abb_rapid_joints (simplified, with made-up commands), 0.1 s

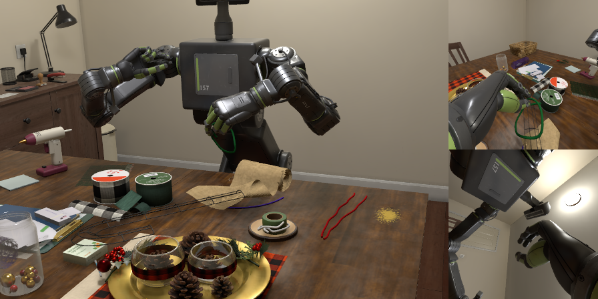R joints 57 30 -37 90 -15 86 40, 380 -44 359, -10 98 14, -94 -14 32, 18, tips 15 30 124, 24 63 125, 6 63 125, -10 40 66, -21 39 60. L joints 60 36 -25 74 93 -80 1, 577 186 226, -18 -61 -77, -85 49 -20, 0, tips 15 -37 126, 24 -51 126, 7 -51 127, -10 -41 59, -22 -41 54. Torso joints 317. Camera 1802 731 580, -88 -37 -29, -38 93 -3
T_ROB_R: MoveAbsJ [57.2,29.8,-37.4,89.9,-15.1,85.6,40.2], v10, fine, tool0;
T_ROB_R: g_MoveTo 18.1;
T_ROB_R: Set_thumb [15.0,30.2,124.2];
T_ROB_R: Set_index [23.8,63.4,125.2];
T_ROB_R: Set_middle [6.1,63.2,125.1];
T_ROB_R: Set_ring [-10.0,40.1,66.3];
T_ROB_R: Set_little [-21.4,39.0,59.7];
T_ROB_L: MoveAbsJ [60.5,36.5,-24.9,74.4,93.5,-80.1,0.9], v10, fine, tool0;
T_ROB_L: g_MoveTo 0.0;
T_ROB_L: Set_thumb [14.9,-37.2,125.8];
T_ROB_L: Set_index [24.4,-51.1,125.9];
T_ROB_L: Set_middle [6.8,-50.6,126.7];
T_ROB_L: Set_ring [-10.3,-41.3,59.5];
T_ROB_L: Set_little [-21.5,-40.9,53.6];
Set_torso [317.2];

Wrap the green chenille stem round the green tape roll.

T_ROB_R: g_MoveTo 18.0;
T_ROB_R: Set_thumb [15.0,30.5,124.2];
T_ROB_R: Set_index [23.8,63.3,125.2];
T_ROB_R: Set_middle [6.1,63.6,125.1];
T_ROB_R: Set_ring [-10.2,40.1,65.7];
T_ROB_R: Set_little [-21.1,39.0,59.9];
T_ROB_L: MoveAbsJ [59.2,37.9,-23.6,71.3,91.2,-77.8,-21.7], v300, fine, tool0;
T_ROB_L: Set_thumb [15.4,-47.6,122.8];
T_ROB_L: Set_index [22.6,-46.5,124.6];
T_ROB_L: Set_middle [5.9,-45.2,124.0];
T_ROB_L: Set_ring [-10.5,-41.5,59.2];
T_ROB_L: Set_little [-20.8,-39.9,54.3];
